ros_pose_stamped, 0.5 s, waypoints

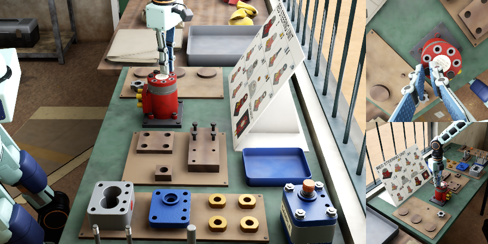R 504 74 968, -1 0 -100, -66 -75 0, 12. Base. Camera 314 -1095 1527, 16 83 -53, 98 -21 -2
pose: {position: {x: 0.5039, y: 0.0738, z: 0.9678}, orientation: {x: -0.935, y: 0.355, z: 0.004, w: 0.001}}
gripper: {position: 0.0121}
base: {forward: 0.0000, left: 0.0000, turn_left: 0.000}

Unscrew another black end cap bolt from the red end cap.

pose: {position: {x: 0.5052, y: 0.0810, z: 0.9689}, orientation: {x: -0.973, y: -0.229, z: 0.002, w: 0.000}}
gripper: {position: 0.0076}
base: {forward: -0.0001, left: 0.0001, turn_left: 0.000}
